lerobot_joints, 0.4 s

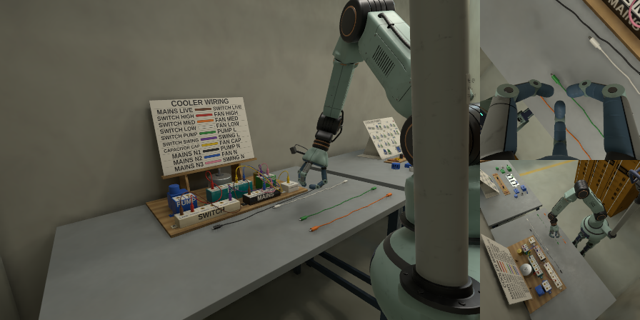R joints 26 31 113 40 44 15, 418 -100 916, 9 40 -91, 30 -88 -36, 22, tips 0 -19 133, 17 10 132, -16 9 133. Torso joints 299. Base. Camera -175 567 1227, 82 -53 -22, -55 -83 -6
{"j1.pos": 26.1, "j2.pos": 30.9, "j3.pos": 113.5, "j4.pos": 40.3, "j5.pos": 43.6, "j6.pos": 14.7, "grip.pos": 16, "thumb_x.pos": 0.0, "thumb_y.pos": -19.1, "thumb_z.pos": 132.7, "index_x.pos": 16.7, "index_y.pos": 10.0, "index_z.pos": 132.1, "middle_x.pos": -16.4, "middle_y.pos": 9.4, "middle_z.pos": 132.6, "t1.pos": 299.1, "forward.pos": 0.0, "left.pos": 0.0, "turn_left.pos": 0.0}

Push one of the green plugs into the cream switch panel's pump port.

{"j1.pos": 28.4, "j2.pos": 38.7, "j3.pos": 109.6, "j4.pos": 38.5, "j5.pos": 46.7, "j6.pos": 26.8, "grip.pos": 16, "thumb_x.pos": 0.0, "thumb_y.pos": -19.1, "thumb_z.pos": 132.8, "index_x.pos": 17.3, "index_y.pos": 10.0, "index_z.pos": 132.2, "middle_x.pos": -17.1, "middle_y.pos": 9.2, "middle_z.pos": 132.5, "t1.pos": 299.1, "forward.pos": 0.0, "left.pos": -0.1, "turn_left.pos": 0.0}
